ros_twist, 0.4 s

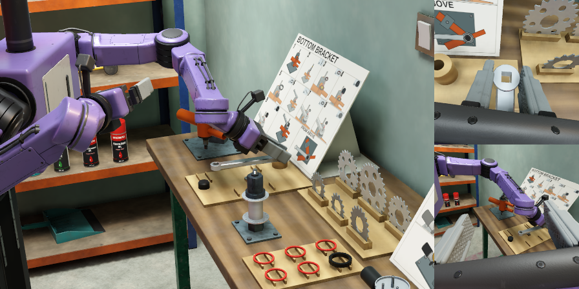R 363 -306 1215, 16 99 -7, 95 -13 29, 94. L 656 24 948, 77 20 -60, 25 -97 0, 34. Camera 697 -1582 1645, -11 92 -38, 99 11 -4

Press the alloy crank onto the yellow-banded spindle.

right_twist: {linear: {x: 0.000, y: 0.000, z: 0.000}, angular: {x: 0.00, y: 0.00, z: 0.00}}
right_gripper: {position: 0.094}
left_twist: {linear: {x: -0.099, y: 0.088, z: 0.100}, angular: {x: -0.01, y: 0.01, z: -0.79}}
left_gripper: {position: 0.024}
